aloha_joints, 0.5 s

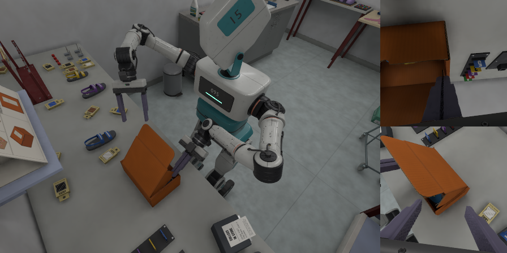R joints 128 52 -106 104 -60 71 6, 481 -157 1102, 24 40 -88, 70 -70 -13, 87. L joints 102 28 -113 135 -146 91 118, 479 97 956, 81 1 -58, -3 100 -3, 2. Torso joints 334. Base. Camera 728 393 1730, -48 -44 -76, -72 69 6
[1.785, 0.491, -1.978, 2.364, -2.548, 1.588, 2.054, 0.02, 2.227, 0.912, -1.854, 1.808, -1.054, 1.240, 0.109, 0.68, 0.334, 0.000, 0.000, 0.000]

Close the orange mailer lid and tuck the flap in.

[1.787, 0.491, -1.975, 2.362, -2.542, 1.588, 2.052, 0.02, 2.071, 0.547, -1.705, 1.371, -0.918, 1.411, -0.555, 0.73, 0.333, 0.000, 0.000, 0.000]
